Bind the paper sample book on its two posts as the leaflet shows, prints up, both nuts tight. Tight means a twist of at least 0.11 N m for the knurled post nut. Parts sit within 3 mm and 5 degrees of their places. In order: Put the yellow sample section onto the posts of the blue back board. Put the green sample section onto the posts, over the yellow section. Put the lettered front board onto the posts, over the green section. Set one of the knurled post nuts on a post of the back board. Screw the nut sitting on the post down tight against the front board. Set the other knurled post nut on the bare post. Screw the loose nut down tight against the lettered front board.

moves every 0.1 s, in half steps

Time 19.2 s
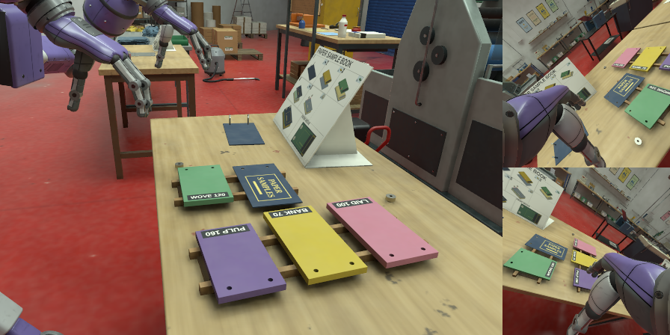C525 R445546403500600500600500496096t515488623i521606624m504606625r487607622e437490330 L460545495500600500400500504096t515512623i521394624m504394625r487393622e383544518

hold
R505500494
R515500481
R531500459
R546500435
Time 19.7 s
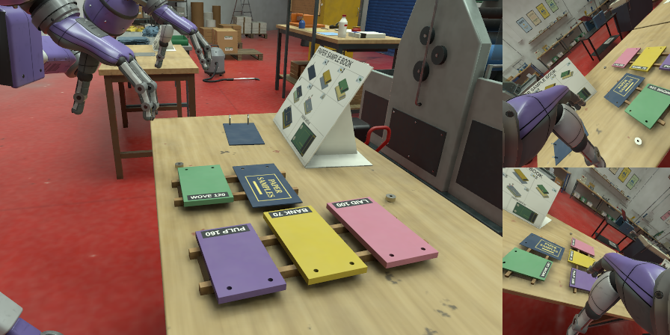C525 R449546397500600500600500496096t515488623i521606624m504606625r487607622e437492325 L460545495500600500400500504096t515512623i521394624m504394625r487393622e383544518

R554498417
R554500404
R547500400
R539498397e447532402
R529498395
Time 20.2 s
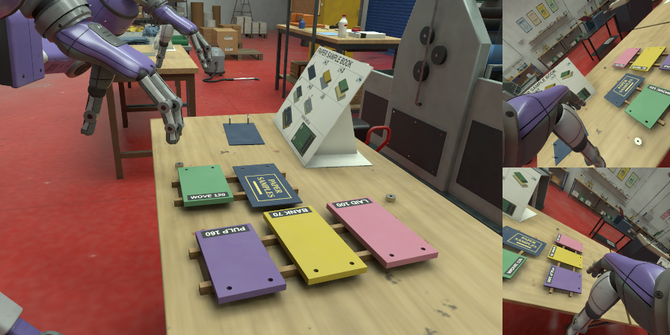C525 R462546371500600500600500496096t515488623i521606624m504606625r487607622e428501299 L460545495500600500400500504096t515512623i521394624m504394625r487393622e383544518

R523498390
R517498392
R514498395
R511498415
R507500444
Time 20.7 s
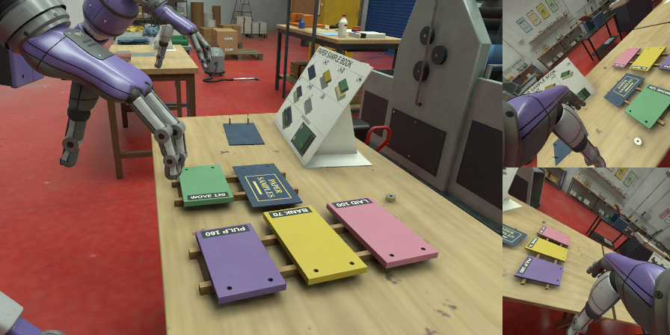C525 R466546345500600500600500496096t515488623i521606624m504606625r487607622e411512279 L460545495500600500400500504096t515512623i521394624m504394625r487393622e383544518

R504500471
R502500490
hold
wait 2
B505500496
B516501484
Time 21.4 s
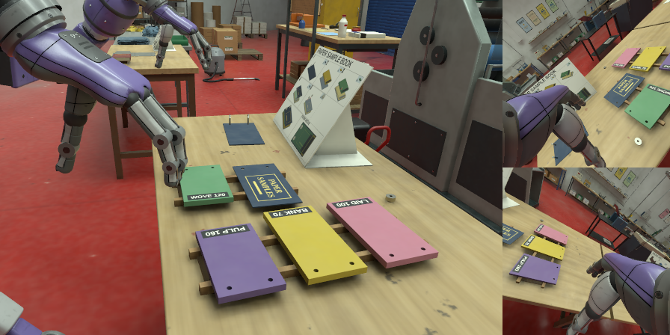C525 R467545342500600500600500496096t515488623i521606624m504606625r487607622e409514277 L460544495500600500400500504096t515512623i521394624m504394625r487393622e384544518

B532502470
B545502457
B554502449
B558502444
B556502447
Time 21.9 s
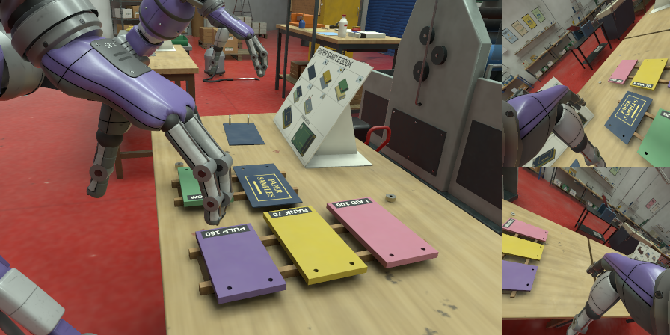C525 R481546325500600500598500480096t515488623i521606624m504606625r487607622e413514270 L499545477500600500402500520096t515512623i521394624m504394625r487393622e426544511

B548502454
B534502468
B519501481
hold
hold
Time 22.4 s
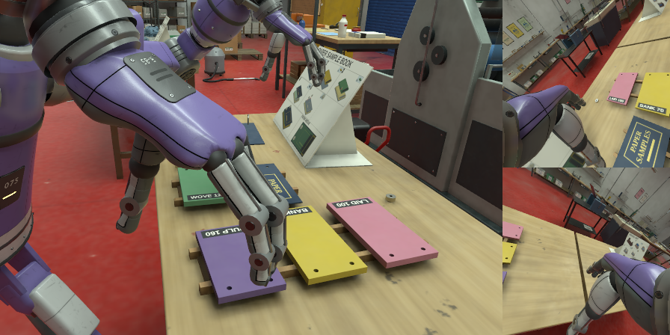C525 R490546312500600500595500470096t515488623i521606624m504606625r487607622e416514264 L524545460500600500405500530096t515512623i521394624m504394625r487393622e455544503

hold
hold
hold
hold
hold
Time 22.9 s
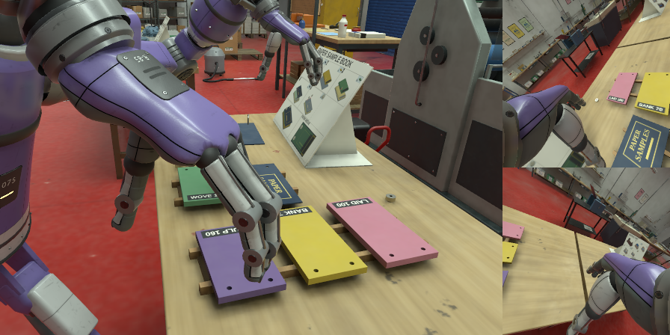C525 R489546312500600500595500470096t515488623i521606624m504606625r487607622e416514264 L522545461500600500405500530096t515512623i521394624m504394625r487393622e454544503

hold
Lt500503499i500496498m500498499
Lt500511495i500488494m500492495r500495498
Lt500518489i500482489m500488492r500489494
Lt504521485i500478484m500481486r500480487
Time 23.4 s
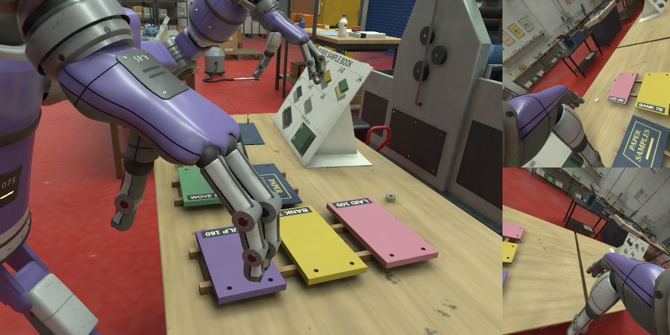C525 R489546312500600500595500470096t515488623i521606624m504606625r487607622e416514264 L522545461500600500405500530096t515526616i521383619m504385619r487386618e454544503

Lt500514488m500486490r500485488
Lt500508492m500490492
Lt497502497m500494496r500493494
Lt499501499i500499498r500495496
hold
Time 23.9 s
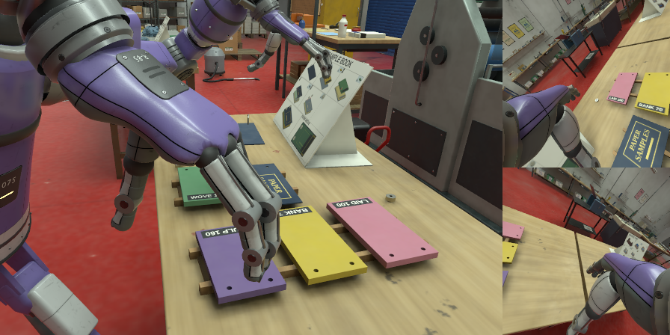C525 R489546312500600500595500470096t515488623i521606624m504606625r487607622e416514264 L522545461500600500405500530096t515536606i521371607m504370609r487370605e454544503

L500502500500502500500
L500506498500506502500
L501510494499510504500e509506495
L502514490499514506500e511510494
L500518484499522506500e513512492
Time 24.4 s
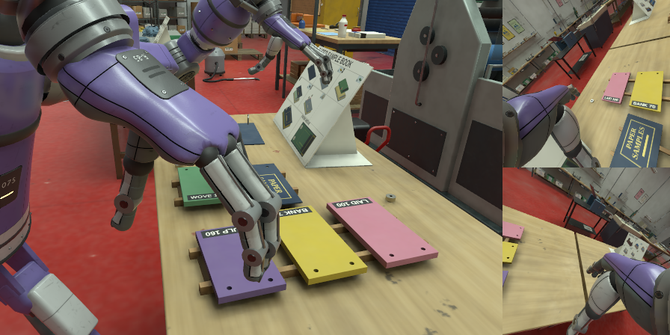C525 R489545312500600500595500470096t515488623i521606624m504606625r487607622e416514264 L522547459497600499408497539096t515536606i521371607m504370609r487369604e455545502

L501522480499528508500e516516490
L502526476497532508500e518518489
L503526468497538508500e525514486
L504524462497544506500e529514482
L505520456495548505500e534514479
